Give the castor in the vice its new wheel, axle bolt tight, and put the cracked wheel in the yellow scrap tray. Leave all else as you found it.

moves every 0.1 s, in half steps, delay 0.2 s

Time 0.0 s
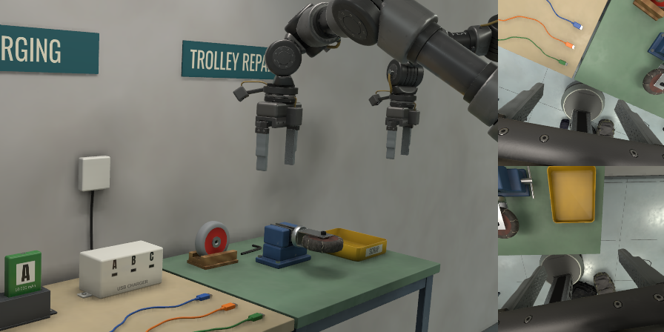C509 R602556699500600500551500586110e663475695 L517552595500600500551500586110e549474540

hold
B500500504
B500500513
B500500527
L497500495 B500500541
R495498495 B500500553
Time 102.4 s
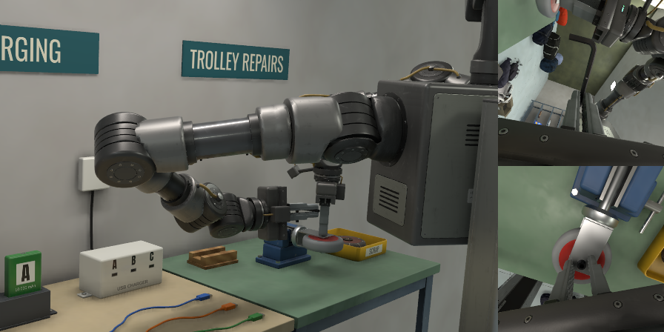C509 R552601658500600500513500599022e609508654 L541577613590500544493401513006e450539536

R500500500500372502500e500496500
R500500500500372500500e502504502
R500500500500370500500e504502503
R500500498500372500500e498498498
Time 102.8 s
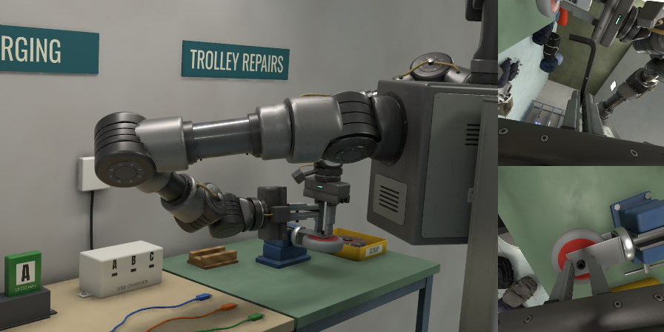C509 R552601658500600500427500568022e609504652 L541577613590500544493401513006e450539536

R500498500500372500500e502498500
R500500500500372500500e500502500
R500500500500370500500e500500500
R502500500500372500500e498496498
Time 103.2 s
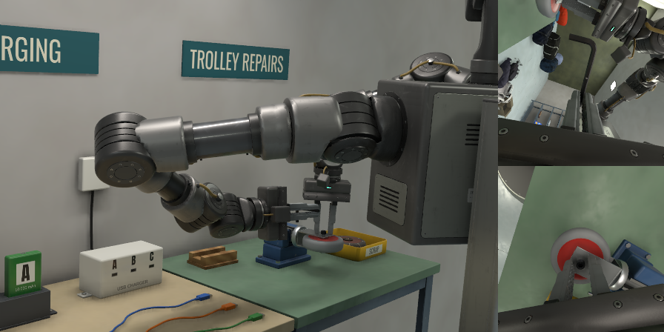C509 R552601658500600500400500490022e608504652 L541577613590500544493401513006e450539536

R502500500500370500500e498498498
R502500500500372500500e500502500
R500498500500372500500e500506502
R500498500500374500500
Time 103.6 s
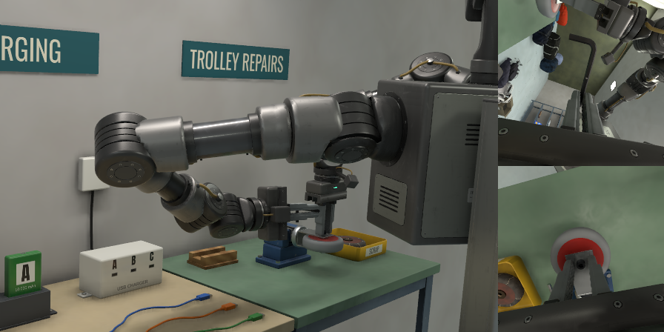C509 R552601658500600499433500426022e608504652 L541577613590500544493401513006e450539536

R500500500500372500500e498498498
R500500500500372500500e500502500
R500500500500372500500e502504502
R502500500500372500500e502502502
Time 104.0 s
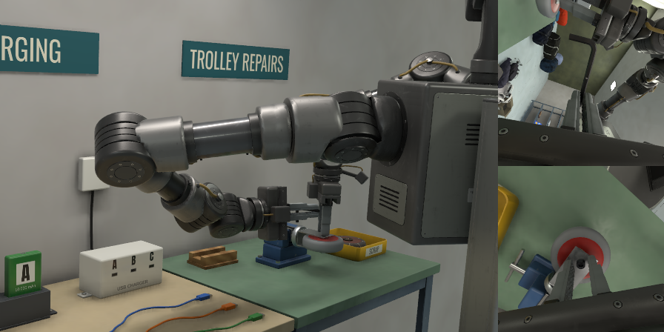C509 R552601658501600500511500401022e608503651 L541577613590500544493401513006e450539536

R502500500500372500500
R500500500500396500478e499492496
R500498500500442500500
hold
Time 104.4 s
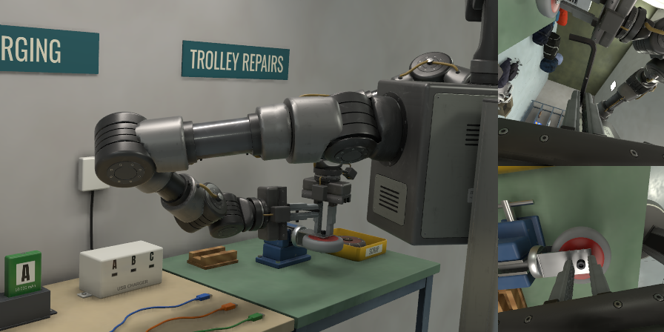C509 R552601658500600500586500450022e608504651 L541577613590500544493401513006e450539536

hold
hold
R500500500500500500500
hold
hold
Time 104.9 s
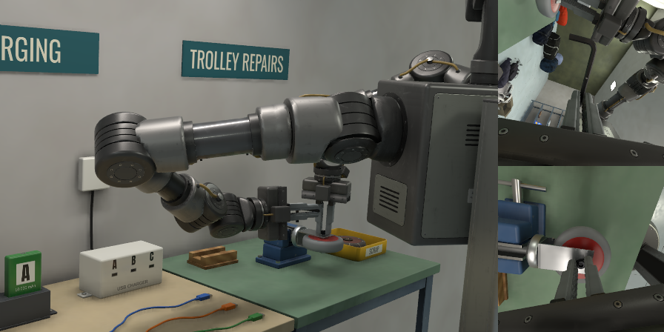C509 R552601658500600500593500464012e608503651 L541577613590500544493401513006e450539536

R500500500500526500500
R500500500500570500500
R500502500500608500500
R500502500500624500500
R500502500500628500500
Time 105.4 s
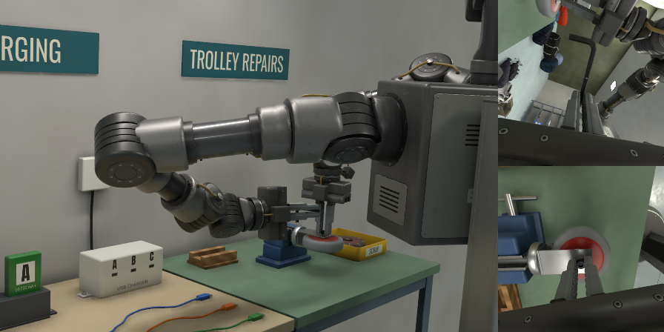C509 R552601658501600500580500440012e608504652 L541577613590500544493401513006e450539536

R500502500500628500500
R500502500500628502500e505520509
R500500500500628502500
R500500500500628500500e505506505
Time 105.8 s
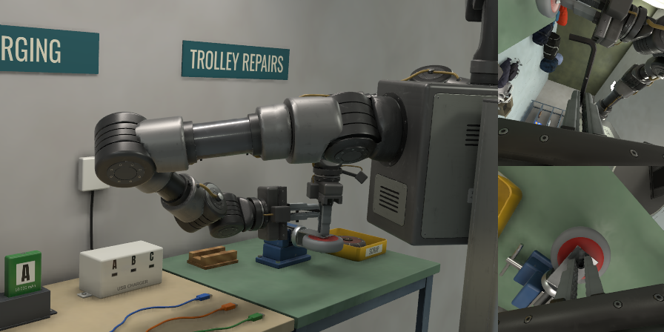C509 R552601658501600500510500400012e609511654 L541577613590500544493401513006e450539536

R500500500500628500500e500500500
R500500500500628500500e500498500
R500502498500628500500e500500500
R500502498500628500500e500500500
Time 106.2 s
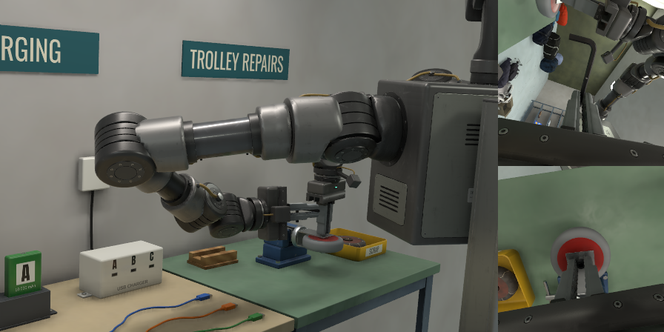C509 R552601658500600500433500426012e610512655 L541577613590500544493401513006e450539536

R500502498500630500500e500502500
R500502498500628500500e498504500
R500502498500628500500e500500500
R500502498500628500500e498504500
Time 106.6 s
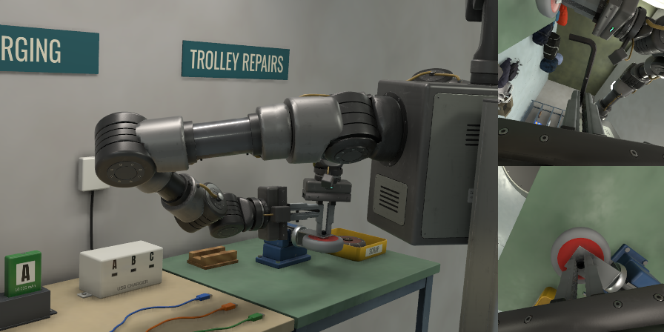C509 R552601658500600500400500501012e610512655 L541577613590500544493401513006e450539536

R498502500500628500500e500502500
R498502500500628500500e500502500
R498500500500626500500e498496498
R498500500500628500500e502498500
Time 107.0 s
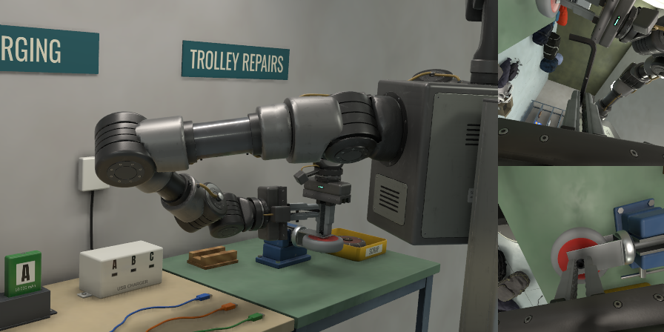C509 R552601658500600500434500575012e610512655 L541577613590500544493401513006e450539536

R498500500500628500500e502498500
R498500500500628502500e500500500
R498502500500628500500e500502500
R498500500500602500500
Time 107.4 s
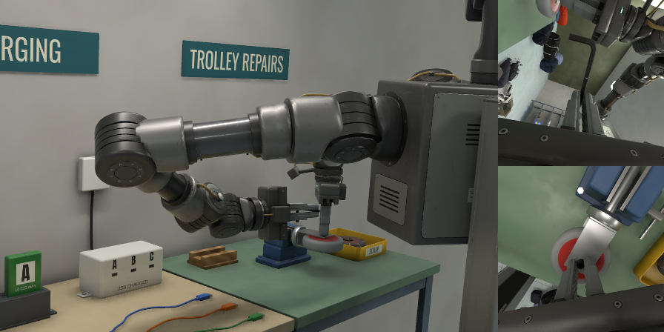C509 R552601658500600500512500599012e610512655 L541577613590500544493401513006e450539536

R498500500500558500500
hold
hold
L500500500
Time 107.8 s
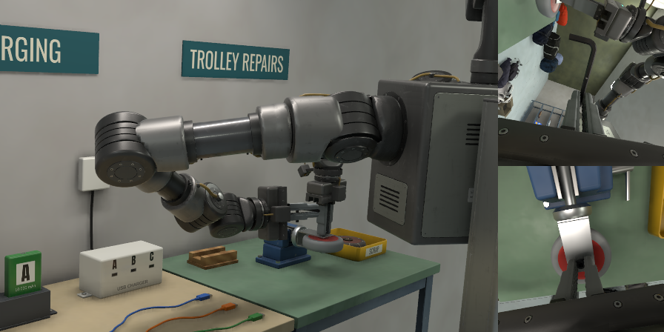C509 R552601658501600500564500577012e610513655 L541577613590500544493401513006e450539536

R500500500500500502510
hold
hold
R500500500
R500500500500492500500
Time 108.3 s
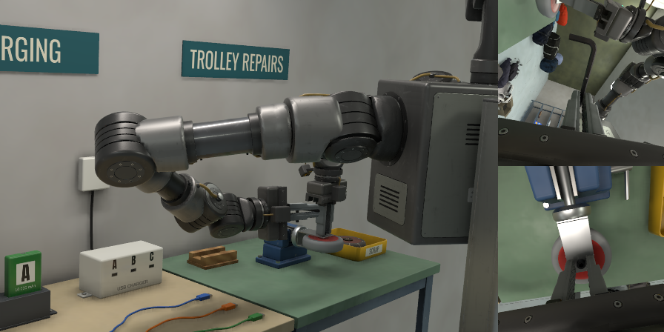C509 R552601658500600500564500577022e610513656 L541577613590500544493401513006e450539536

R500500500500452500500
R500500500502408500500e495472491
R502500500502380500500
R502498500500374500500
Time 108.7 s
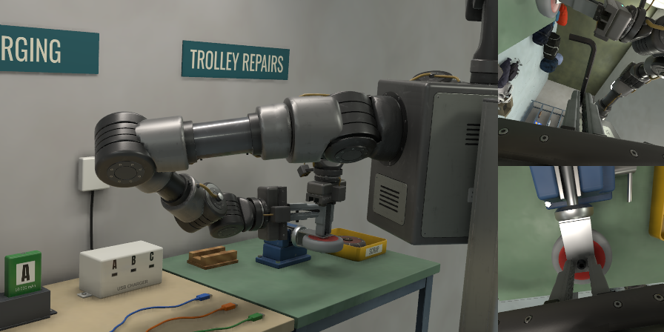C509 R552601658500600500556500583022e610513655 L541577613590500544493401513006e450539536

R500498500500372500500
R500498500500372500500
R502500500500374500500
R502500500500372500500e497492495
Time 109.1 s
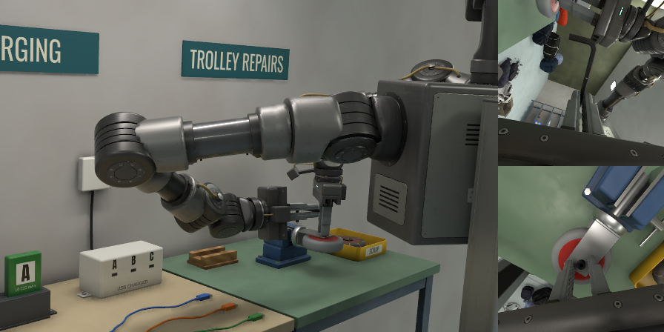C509 R552601658499600500479500598022e609507653 L541577613590500544493401513006e450539536

R500500500500372500500e500500500
R500500500500372500500e502506502
R500500500500372500500e500502500
R500500498500372500500e500502500
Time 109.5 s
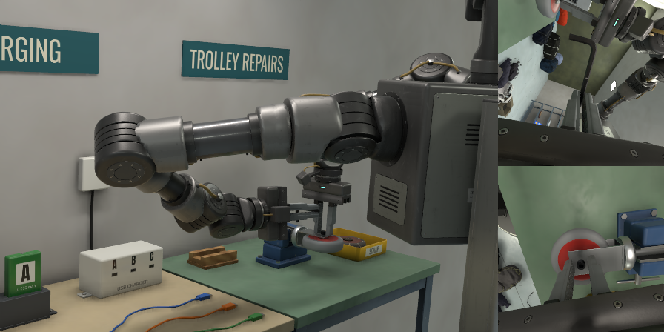C509 R552601658500600500414500550022e609504652 L541577613590500544493401513006e450539536

R500498500500372500500e500500500
R500500500500372500500e500502500
R500500500500372500500e502500500
R500500500500370500500e500496498
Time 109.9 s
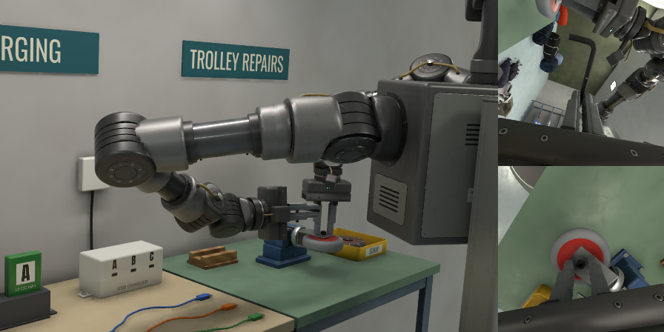C509 R552601658500600499405500469022e608505652 L541577613590500544493401513006e450539536

R502500500500372500500e502498500
R502500500500374500500e502498500
R500500500500374500500e498498498
R500500500500372500500e498498498
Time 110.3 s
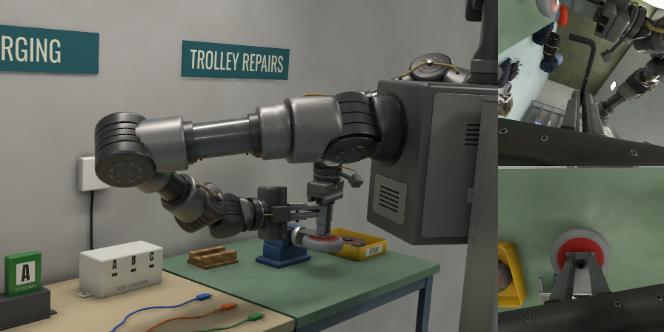C509 R552601658500600500460500409022e608504652 L541577613590500544493401513006e450539536

R500500500500372500500e500500500
R502498500500374500500e502502502
R502498500500372500500e502502502
R500500500500378500478
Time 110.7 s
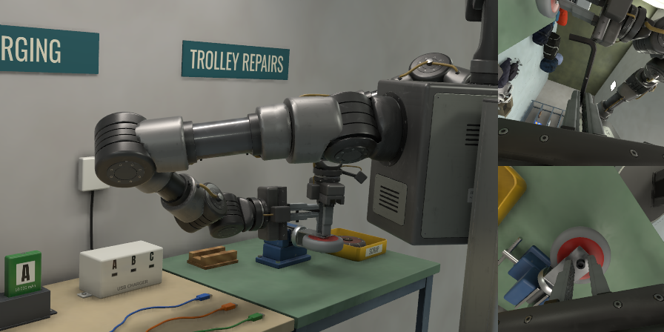C509 R552601658501600500531500405022e608504651 L541577613590500544493401513006e450539536

R500500500500418500500e498496498
hold
hold
hold
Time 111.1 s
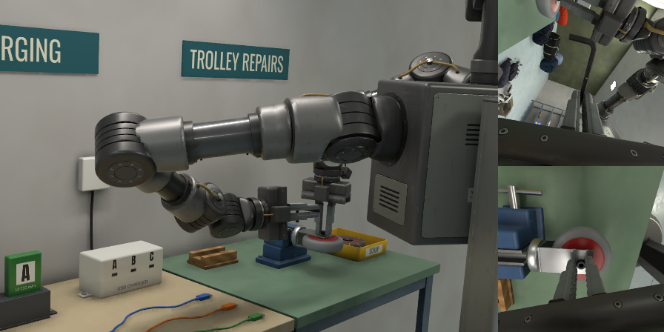C509 R552601658501600500592500461012e608504651 L541577613590500544493401513006e450539536

hold
R500500500500508500500
R500500500500546500500
R500500500500590500500
R500500500500618500500
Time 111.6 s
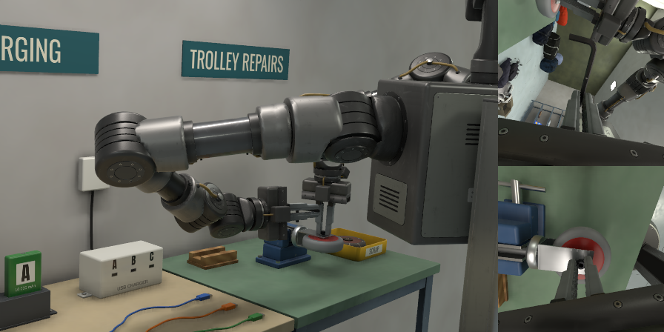C509 R552601658501600500593500463012e608504651 L541577613590500544493401513006e450539536

R500500500500626502500
R500500500500628502500
R500500500500628500500e507522509
R500500500500628500500e503512505
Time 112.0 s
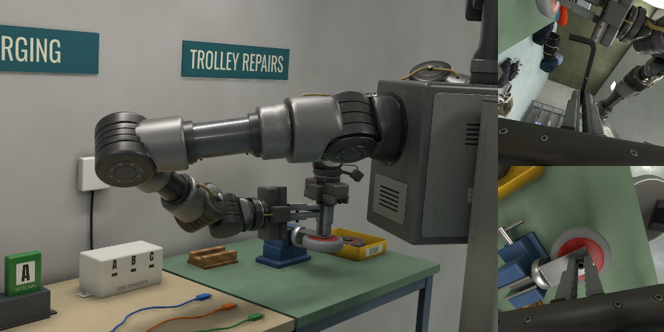C509 R552601658501600500558500419012e609509654 L541577613590500544493401513006e450539536

R500500500500628500500e504502503
R500500500500628500500e504502503
R500500500500628500500e500500500
R500500500500628500500e500500500
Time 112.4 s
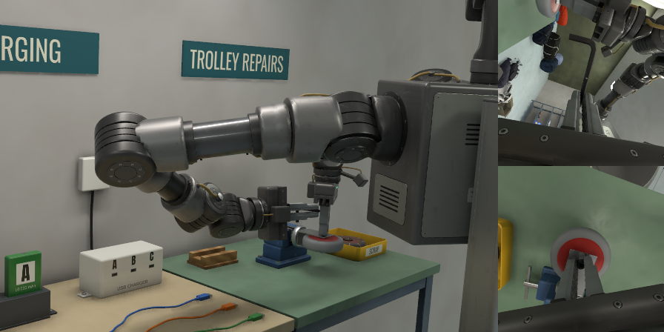C509 R552601658500600500468500405012e610512655 L541577613590500544493401513006e450539536

R500500500500628500500e500500500
R500500500500628500500e504502503
R500500500500628500500e504500503
R500500500500628500500e502494500
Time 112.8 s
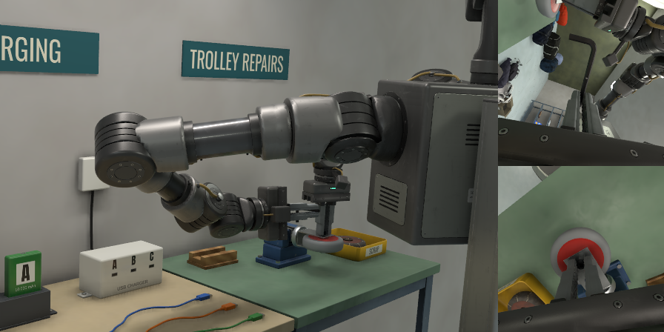C509 R552601658500600500408500460012e610512655 L541577613590500544493401513006e450539536

R500500500500628500500e500500500
R500500500500628500500e500502500
R500500500500628500500e500500500
R500500500500628500500e500500500
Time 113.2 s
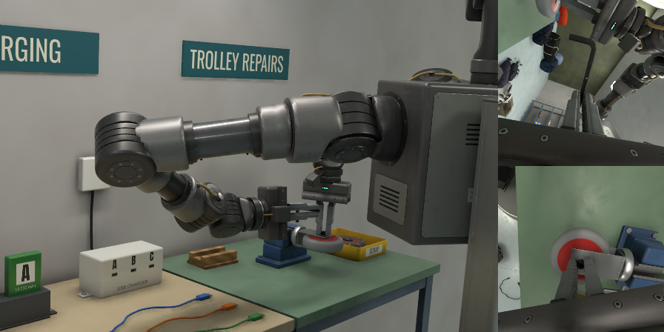C509 R552601658500600500409500542012e610512655 L541577613590500544493401513006e450539536

R500500500500628500500e500500500
R500500500500628500500e496500497
R500500500500628500500e500502500
R500500500500628500500e500502500
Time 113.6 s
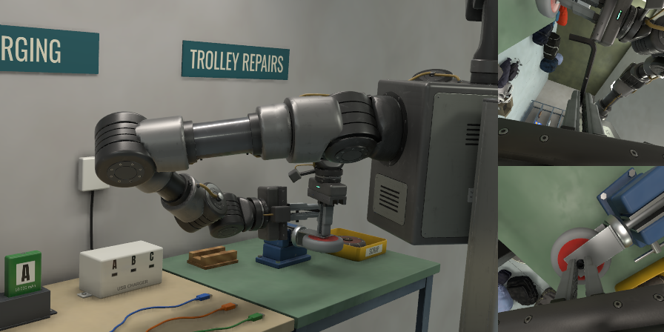C509 R552601658500600500471500596012e610512655 L541577613590500544493401513006e450539536

R500500500500620500500
R500500500500584500500
hold
hold
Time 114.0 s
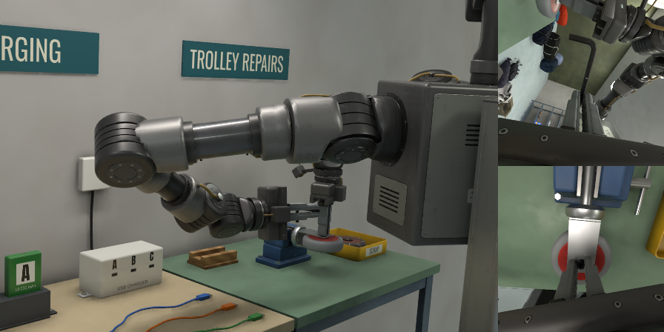C509 R552601658500600500550500587013e610513655 L541577613590500544493401513006e450539536

hold
R500500498500500500528
hold
hold
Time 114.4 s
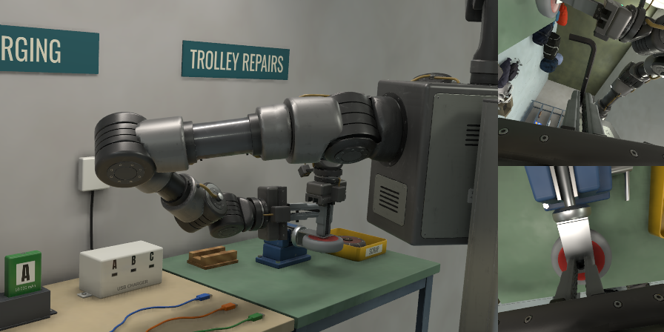C509 R552601658500600500564500577012e610514655 L541577613590500544493401513006e450539536

hold
R502498500
R502490500e500484498
R500480502e501474496
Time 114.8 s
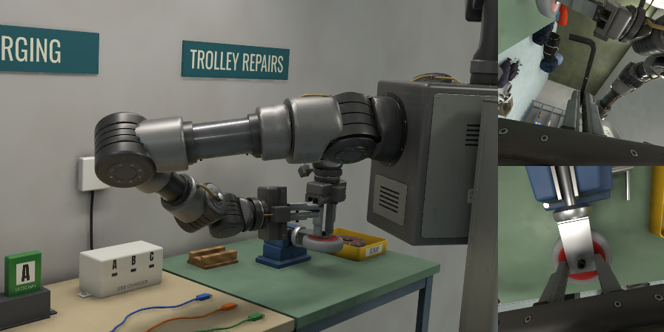C509 R552601658500600501564500577040e610514655 L541577613590500544493401513006e450539536

R500466500500494500500e501456492
R500456500500486500500
R502454500500472500500
R500458500500460500500
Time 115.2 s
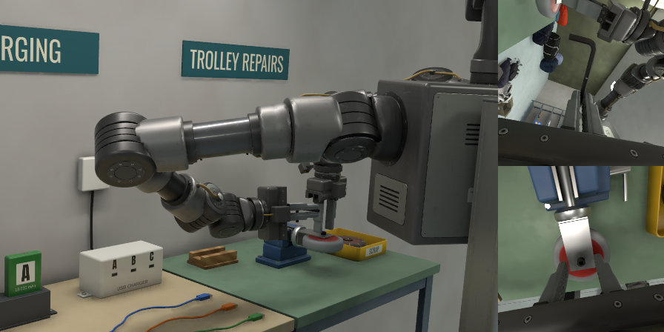C509 R552598658500600500563500577040e610510655 L541577614590500544493401513006e450539536

R500462500500450500500
R500460500500444500500 L502500502
R500458498500440500500 L511500508500502502500
R500458498500440500500 L523500518500504502500
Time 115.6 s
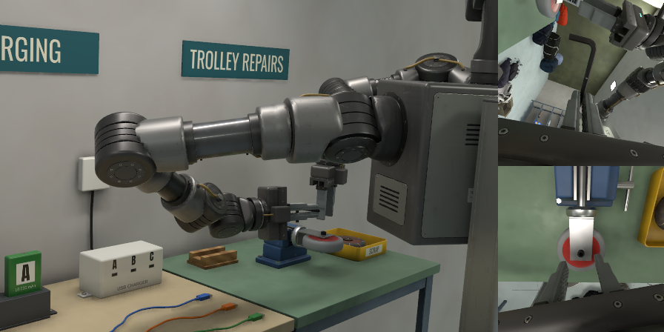C509 R552591658500600501548500588040e611503653 L541577613590500544493401513006e450539536

R500458500500440500500 L543500533500506500500
R502460502500442500500 L557500548500508500500
R502460502500444500500 L563506559500508500500
R500462500500448500500 L558512564500506500500
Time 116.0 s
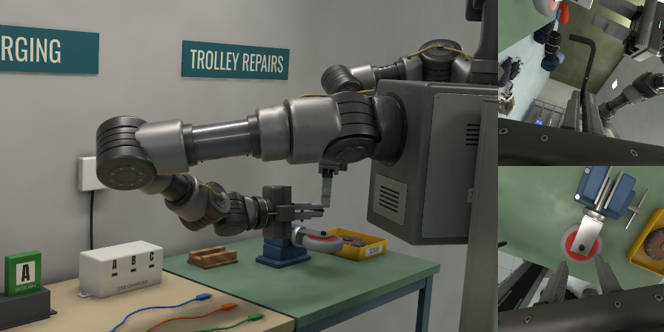C509 R552582658500600501505499600040e611495651 L545577616591500542494401513006e450542541

R500470500500460500500 L546520566
R500480498500472500500 L534524564
R500490498500486500500 L525530559
L520530550
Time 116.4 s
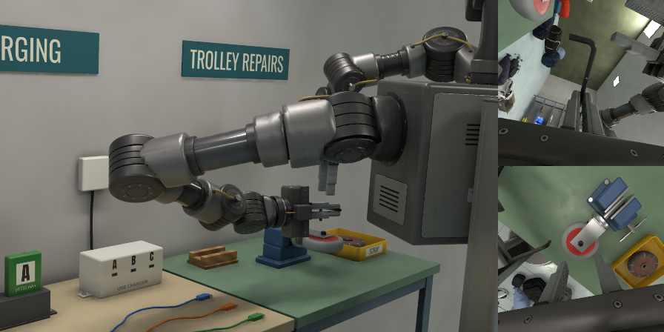C509 R552575658499600501472499596040e612489649 L556579628593500538494401513006e453551557

L515528535
L509524520
L503518507
L500512500
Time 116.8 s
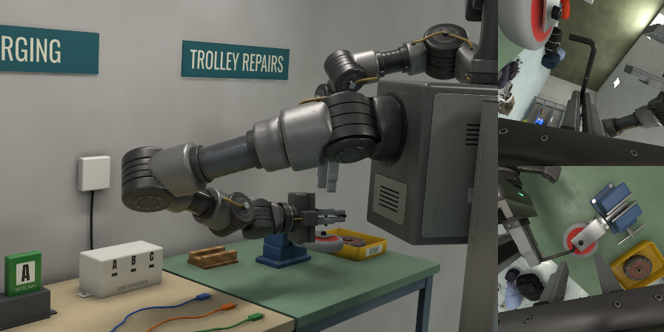C509 R552574658499600500466499594040e612488648 L560585638593500538494401513006e457557567

hold
L500502500
hold
hold
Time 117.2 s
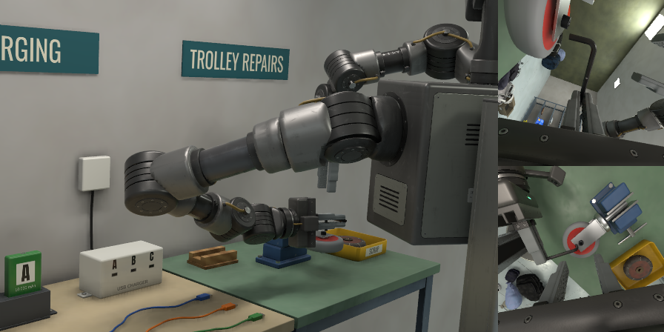C509 R552574658499600500466499594040e612488648 L560587639592500538494401513006e458559568

R502500500
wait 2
L500500502
L499500506502502500500
L496500510e500492512
L496500512e500492512
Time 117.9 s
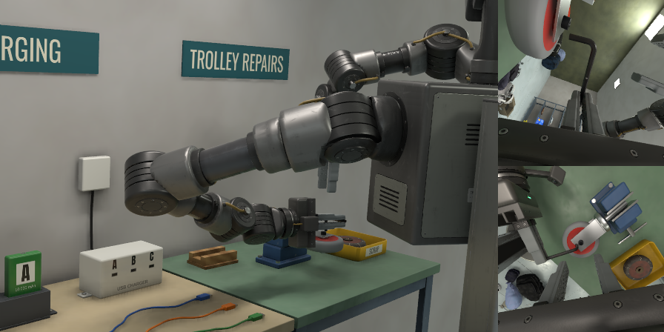C509 R552574658499600500466499594040e613488648 L560588639592500538494401513006e458559568

L496502512e501496508
R500500500 L499502508
L499504504
L500504500
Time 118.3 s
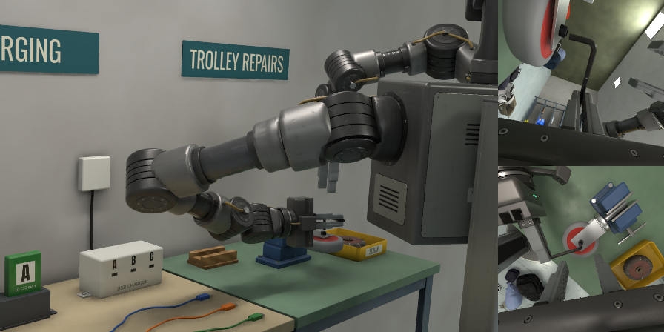C509 R552574658499600500466499594040e613488648 L560588641593500537495401512006e458558570

L500504500
L500504500
hold
L500502502
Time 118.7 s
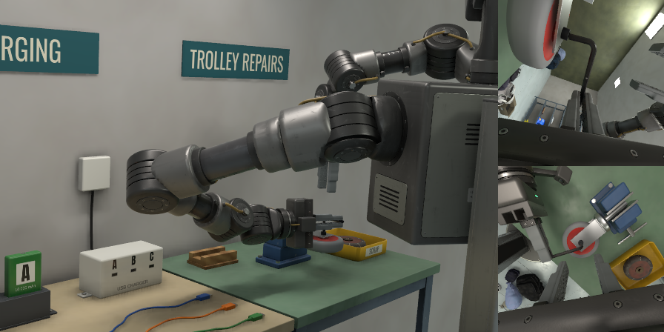C509 R552574658499600500466499594040e612488648 L559589642593500537495401513006e458558570

L500502502
L500502502
L502504500504500503500
L502508498509500506500
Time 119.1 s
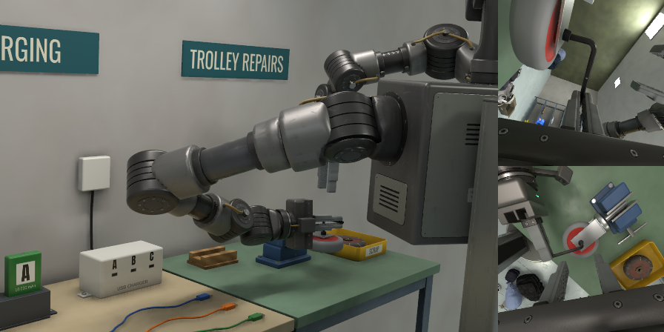C509 R552574658499600500466499594040e612488648 L559589642593500537495401513006e458559570

L503512496513500506500
L503512496513500504500
L503512496512500504500
L503512496511500506500
